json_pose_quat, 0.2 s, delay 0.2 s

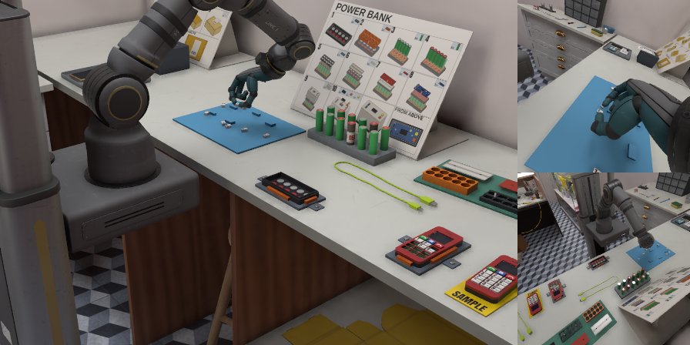R 419 95 72, -44 2 -90, 5 100 -1, 7, tips 15 25 91, 15 54 91, 6 37 62. Base. Camera -510 -1117 640, 57 70 -44, 77 -63 0
{"arm": {"position": [0.419, 0.095, 0.072], "rotation": [0.228, -0.027, -0.973, -0.003], "gripper": 0.007, "thumb": [0.015, 0.025, 0.091], "index": [0.015, 0.054, 0.091], "middle": [0.006, 0.037, 0.062]}, "base": [0.000, 0.000, 0.000]}

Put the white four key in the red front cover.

{"arm": {"position": [0.437, 0.211, 0.060], "rotation": [0.243, 0.146, -0.958, 0.037], "gripper": 0.008, "thumb": [0.015, 0.026, 0.091], "index": [0.015, 0.055, 0.092]}}
